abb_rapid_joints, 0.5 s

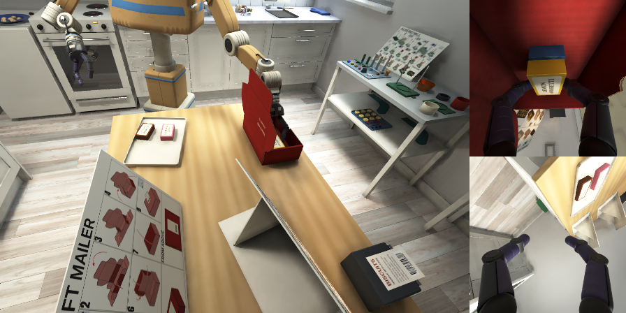R joints 27 36 -39 117 -50 -44 32, 441 -128 1007, 59 46 -67, 0 82 57, 60, tips 0 -39 146, 0 38 147. L joints 27 31 41 45 -22 -49 -88, 456 694 890, 50 28 -82, -49 87 0, 44, tips 0 30 146, 0 -30 146. Torso joints 630. Base. Camera 1173 654 1465, -70 -12 -70, -23 97 6
T_ROB_R: MoveAbsJ [27.2,36.4,-38.7,117.1,-50.4,-44.5,32.1], vmax, fine, tool0;
T_ROB_R: g_MoveTo 59.9;
T_ROB_R: Set_thumb [0.0,-38.8,146.2];
T_ROB_R: Set_index [0.0,37.6,147.0];
T_ROB_L: MoveAbsJ [26.8,30.8,40.7,44.9,-21.7,-48.7,-87.8], vmax, fine, tool0;
T_ROB_L: g_MoveTo 43.6;
T_ROB_L: Set_thumb [0.0,30.1,145.5];
T_ROB_L: Set_index [0.0,-30.1,146.2];
Set_torso [630.4];
Set_base [0.0,0.0,0.0];

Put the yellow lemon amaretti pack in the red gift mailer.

T_ROB_R: g_MoveTo 59.4;
T_ROB_R: Set_thumb [0.0,-38.6,146.2];
T_ROB_R: Set_index [0.0,37.8,146.6];
T_ROB_L: MoveAbsJ [26.8,30.6,40.5,45.4,-21.6,-49.0,-87.6], vmax, fine, tool0;
T_ROB_L: g_MoveTo 48.8;
T_ROB_L: Set_thumb [0.0,33.8,145.6];
T_ROB_L: Set_index [0.0,-33.5,146.2];
Set_base [-0.1,-0.3,0.0];
